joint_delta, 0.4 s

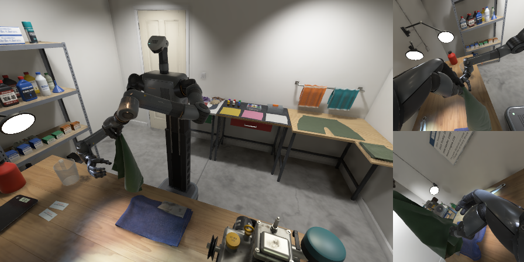R joints 24 15 -2 61 107 -69 -6, 599 -67 251, -30 95 -2, 95 30 1, 42, tips 17 17 124, 26 76 124, 6 76 125, -15 76 121. L joints 63 50 -39 93 109 -78 -14, 567 49 484, -29 -18 -94, -31 95 -9, 0, tips 14 -42 124, 24 -49 125, 6 -53 126, -13 -48 121. Torso joints 855. Base. Camera 1103 693 924, -80 -34 -49, -40 92 2

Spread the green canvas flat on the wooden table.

R573487494395503447464503t500498500i500502500m500502500r500502500 L499502501504500501502501t509462479i498522489m500513493r499500500
